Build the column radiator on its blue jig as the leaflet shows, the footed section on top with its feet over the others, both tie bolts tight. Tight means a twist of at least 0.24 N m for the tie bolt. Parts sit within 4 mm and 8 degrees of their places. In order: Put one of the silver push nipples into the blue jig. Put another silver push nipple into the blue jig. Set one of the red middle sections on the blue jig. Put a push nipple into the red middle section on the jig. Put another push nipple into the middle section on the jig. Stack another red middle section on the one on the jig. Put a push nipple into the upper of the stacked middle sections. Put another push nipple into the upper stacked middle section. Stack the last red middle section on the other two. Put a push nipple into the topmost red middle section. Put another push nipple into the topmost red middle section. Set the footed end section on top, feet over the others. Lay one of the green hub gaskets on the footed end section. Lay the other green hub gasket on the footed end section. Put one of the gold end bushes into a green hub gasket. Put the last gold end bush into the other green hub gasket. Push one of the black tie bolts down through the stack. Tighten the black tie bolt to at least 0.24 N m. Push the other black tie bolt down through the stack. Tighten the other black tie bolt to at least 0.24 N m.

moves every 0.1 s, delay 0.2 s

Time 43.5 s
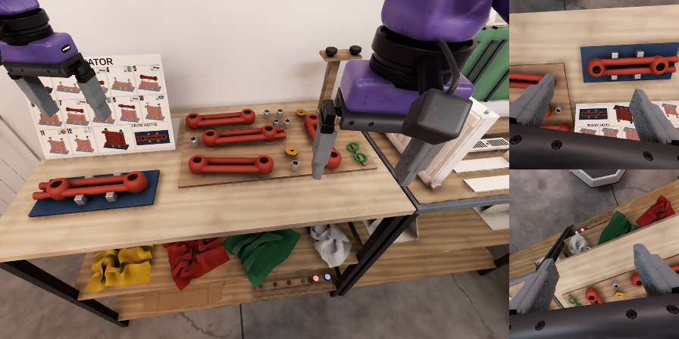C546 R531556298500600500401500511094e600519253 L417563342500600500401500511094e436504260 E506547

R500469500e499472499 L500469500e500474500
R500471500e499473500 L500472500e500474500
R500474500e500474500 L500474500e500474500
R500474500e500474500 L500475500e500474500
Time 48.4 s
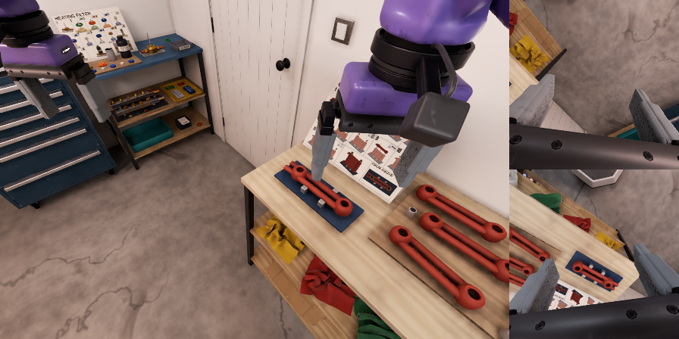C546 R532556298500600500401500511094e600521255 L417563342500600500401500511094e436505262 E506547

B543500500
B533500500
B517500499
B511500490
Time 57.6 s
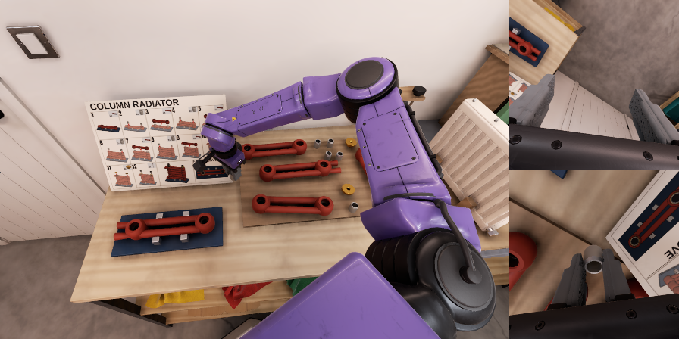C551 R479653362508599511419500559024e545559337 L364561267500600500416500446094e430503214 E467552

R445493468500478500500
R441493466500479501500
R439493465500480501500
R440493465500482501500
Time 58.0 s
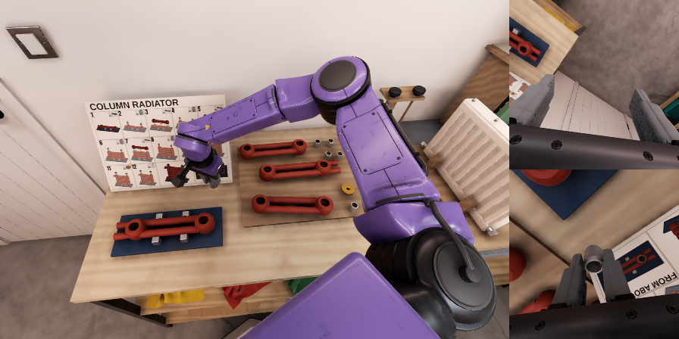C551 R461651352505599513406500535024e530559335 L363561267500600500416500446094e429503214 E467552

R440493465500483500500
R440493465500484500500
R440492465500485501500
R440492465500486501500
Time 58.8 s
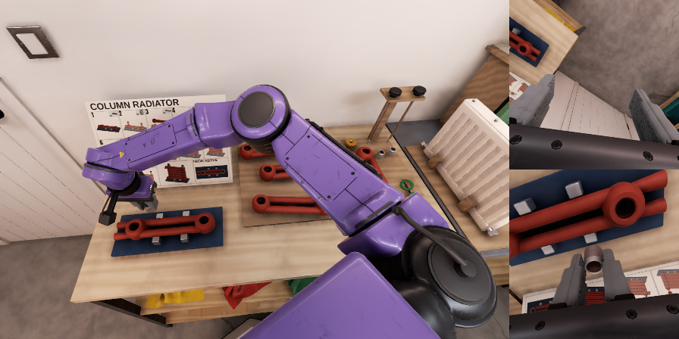C551 R420647329500599514400500497024e497565318 L364561267500600500416500446094e429503214 E467552

hold
R498499500
hold
hold
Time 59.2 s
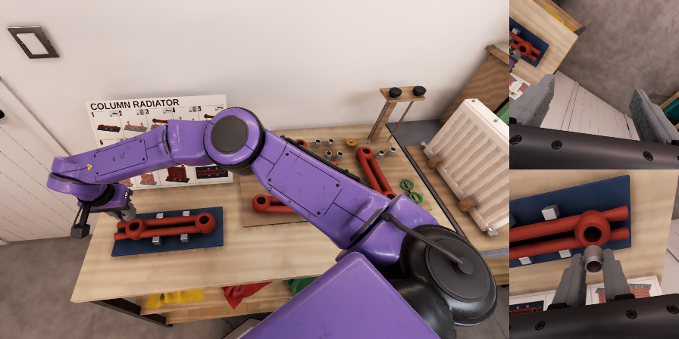C551 R412646324499599513400500491024e493567314 L364561267500600500416500446094e429503215 E467552

R500510497501499500500
R501519494
R501526493
R501526496
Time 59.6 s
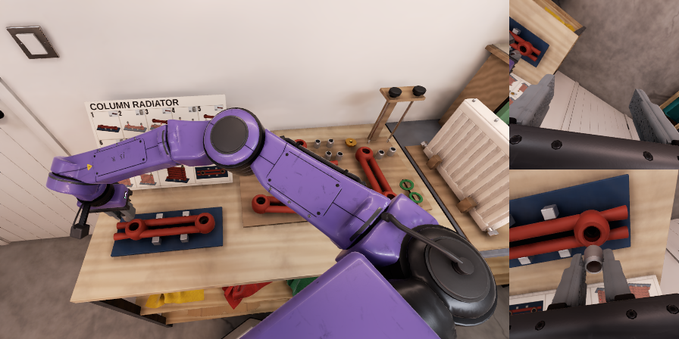C551 R412647324498599514400500491024e492568313 L363561267500600500416500446094e429503214 E467552

R501523499
R501520499
R500512500
R500506500500500500516
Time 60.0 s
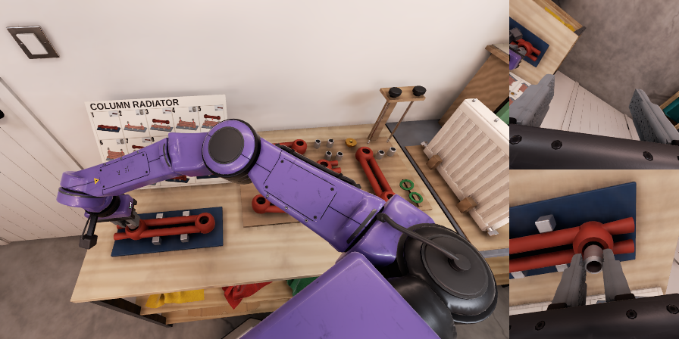C551 R412656322498599514400500490024e491573312 L363561267500600500416500446094e429503214 E467552

hold
hold
hold
R500500500
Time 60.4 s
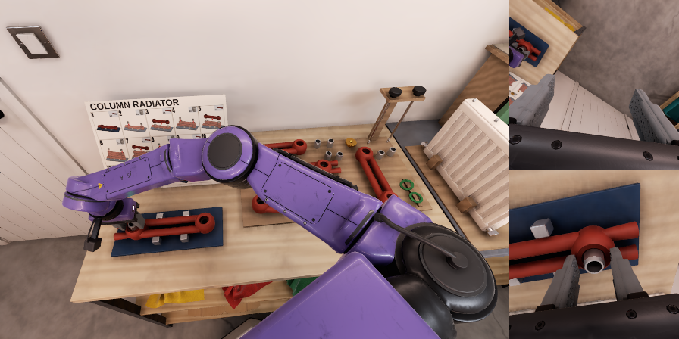C551 R412658322498599514400500490040e491574312 L363561267500600500416500446094e429503215 E467552

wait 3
R501489500500501500500
R503479501500502500500
R515473505499506500500
R531477509499509500500
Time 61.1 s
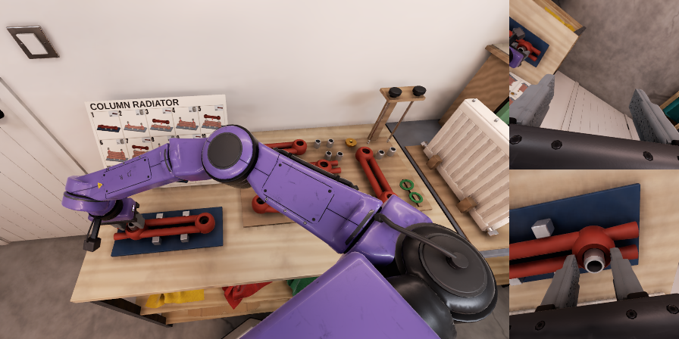C551 R412655322499599514400500491040e492572313 L364561267500600500416500446094e429503214 E467552

R549485514498511500500
R561492518498510500500
R567498520498510500500
R569500520498511499500
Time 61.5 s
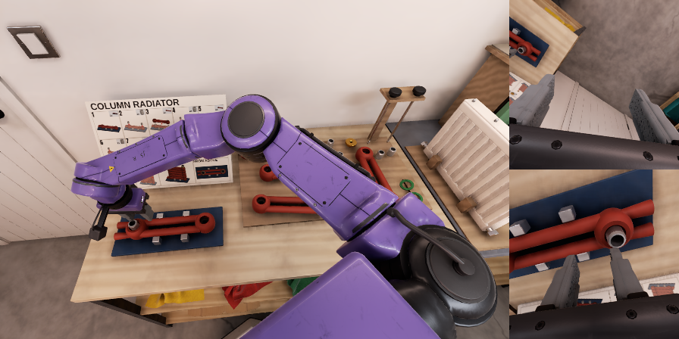C551 R426649326499599513400499502040e504563323 L364561267500600500416500446094e429503215 E467552

R569502519498512499500
R569502519498512499500
R569502519498512499500
R569502519498512499500
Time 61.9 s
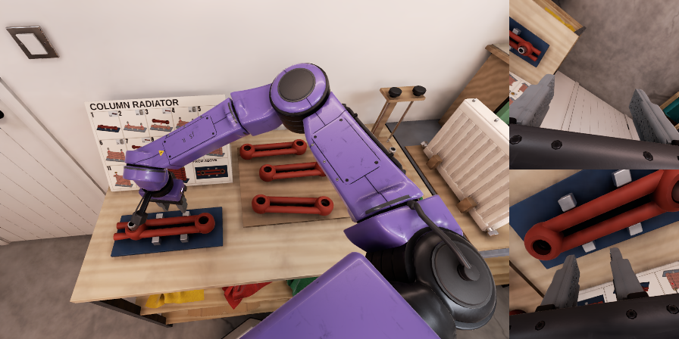C551 R449649333501599511401499515040e524558333 L363561267500600500416500446094e429503215 E467552

R570502519498511499500
R570502519498510500500
R570502518498510500500
R570502517499510500500
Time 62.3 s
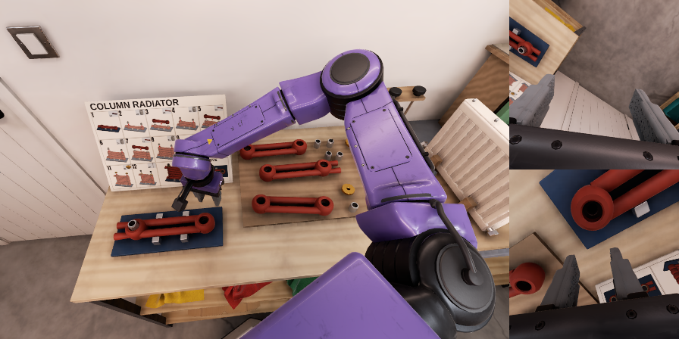C551 R472650339502600509404499528040e545556337 L363561267500600500416500446094e429503214 E467552

R570502516499510499500
R570502515499511499500
R570502513498511499500
R571502512498512500500
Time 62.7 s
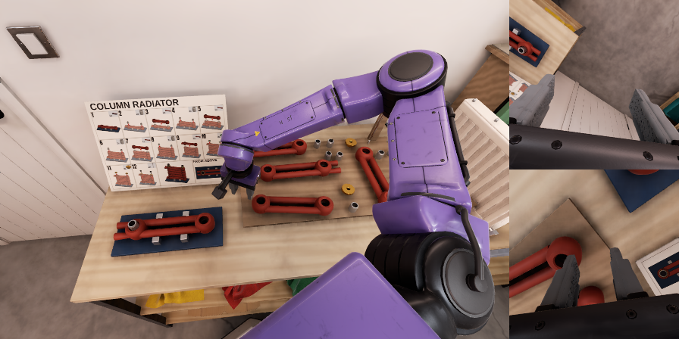C551 R496650345502600508408499539040e569556333 L363561267500600500416500446094e429503214 E467552

R571502509498512500500e570525465
R572502507498512500500e569537457
R571502504498513500500e568555446
R570503500498513500500
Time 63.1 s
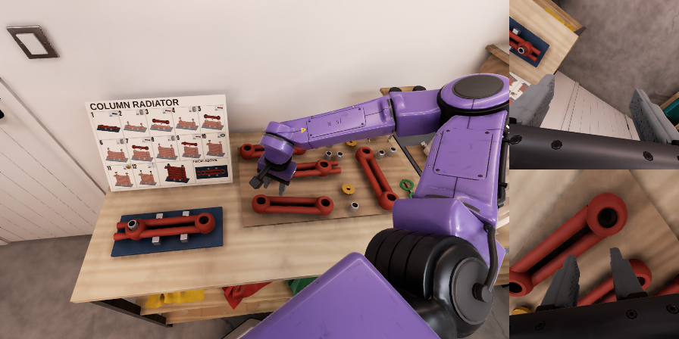C551 R520651349502600505414499551040e593563322 L363561267500600500416500446094e429503214 E467552

R569503495498515500500
R569503491498516500500
R570503487498515499500
R571503485499514499500
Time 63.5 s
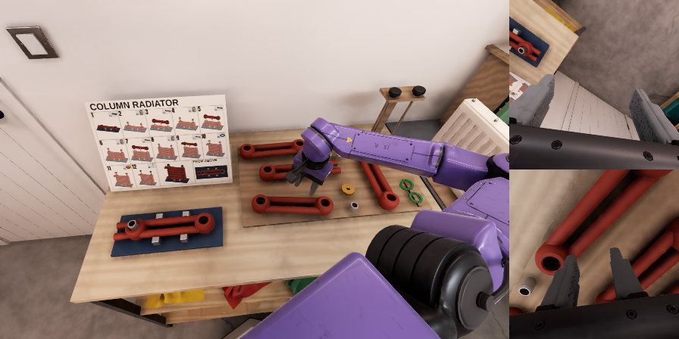C551 R543651348500600503424498565040e611589297 L363561267500600500416500446094e429503214 E467552

R571505484499512499500
R568508484499511499500
R555513487498510499500
R539517491498510499500
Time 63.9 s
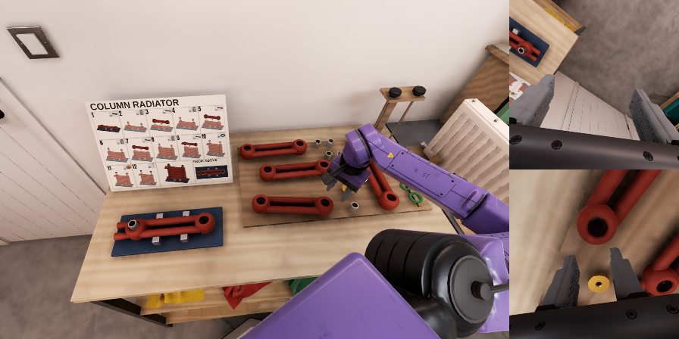C551 R567653343499600502435498576040e616596274 L363561267500600500416500446094e429503215 E467552

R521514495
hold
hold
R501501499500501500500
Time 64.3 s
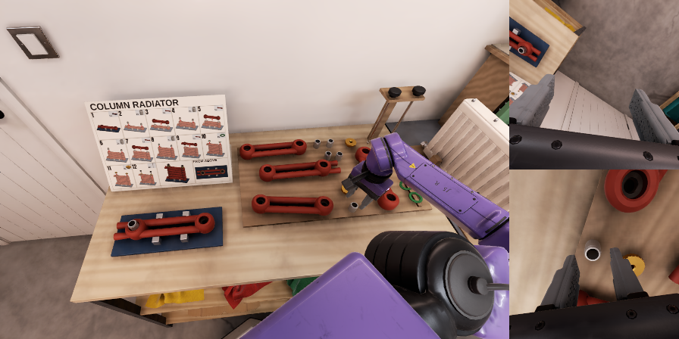C551 R577657340500600500441500581040e616597266 L363561267500600500416500446094e429503214 E467552

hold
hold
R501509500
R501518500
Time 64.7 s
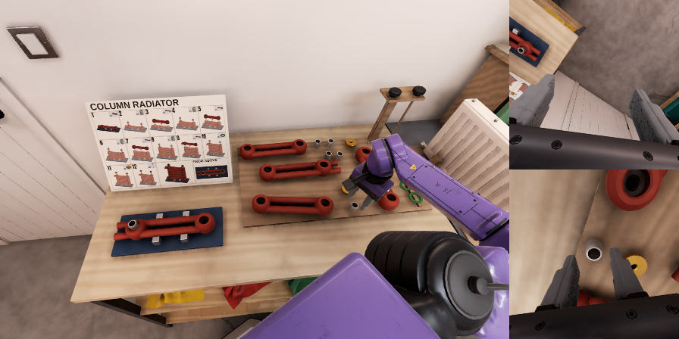C551 R577657340500600500442500581040e616598266 L363561267500600500416500446094e429503215 E467552

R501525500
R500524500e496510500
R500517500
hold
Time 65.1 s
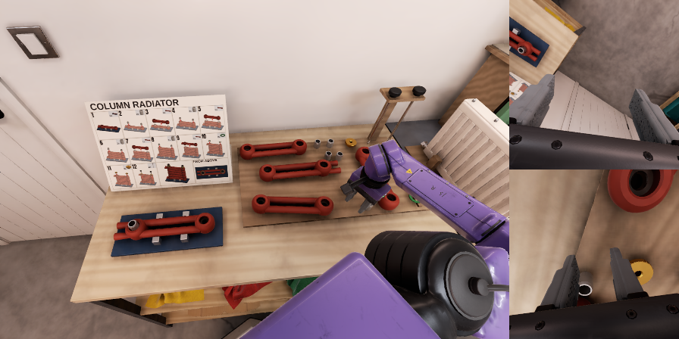C551 R578664340500600500442500581040e615599266 L363561267500600500416500446094e429503214 E467552

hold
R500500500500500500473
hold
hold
